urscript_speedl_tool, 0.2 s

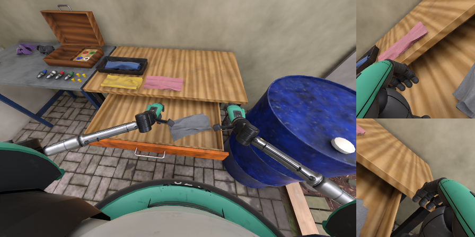R 251 519 368, 5 91 42, 10 -42 90, 59, tips 15 10 124, 21 84 125, 4 84 125, -13 84 122, -27 86 110. L -101 549 390, 3 97 24, -13 24 -96, 60, tips 15 -9 124, 21 -84 125, 4 -84 125, -13 -85 122, -27 -86 109. Base. Head 7 53. Camera 1365, -1 83 56, 100 1 0

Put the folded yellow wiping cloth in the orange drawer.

speedl(in_tool([0.087, 0.086, 0.033, 0.06, -0.02, -0.01]), a=5) # right
rq_move(75) # right
set_thumb([0.000, -0.027, 0.000]) # right
set_index([0.000, 0.028, 0.000]) # right
set_middle([0.000, 0.028, 0.000]) # right
set_ring([0.000, 0.028, 0.000]) # right
set_little([-0.001, 0.009, 0.004]) # right
speedl(in_tool([0.004, -0.106, -0.046, 0.13, 0.03, 0.00]), a=5) # left
rq_move(67) # left
set_thumb([0.000, 0.033, 0.000]) # left
set_index([0.000, -0.034, 0.000]) # left
set_middle([0.000, -0.034, 0.000]) # left
set_ring([0.000, -0.034, 0.000]) # left
set_little([0.000, -0.030, -0.005]) # left
set_base([0.000, 0.000, 0.00])
set_head([0.00, 0.00])
